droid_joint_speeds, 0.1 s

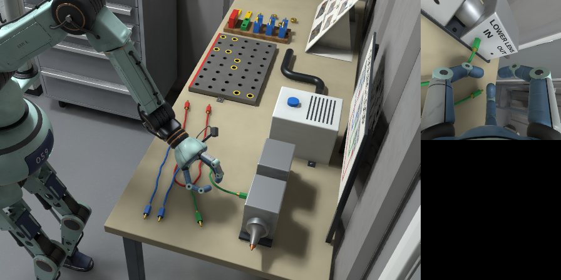R joints -5 40 108 41 -43 40, 661 -50 99, 81 -37 -46, -14 -88 46, 29, tips 0 -22 133, 19 11 132, -20 11 132. Torso joints 297. Base. Camera 839 -858 1053, -18 70 -69, 96 28 4

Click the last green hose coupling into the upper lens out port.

[-0.16, 0.02, -0.37, 1.89, -0.01, -0.96, 0.80, 0.000, 0.000, 0.000, 0.000, 0.000, 0.000, 0.000, 0.000, 0.000, 0.000, 0.000, 0.000, 0.00]
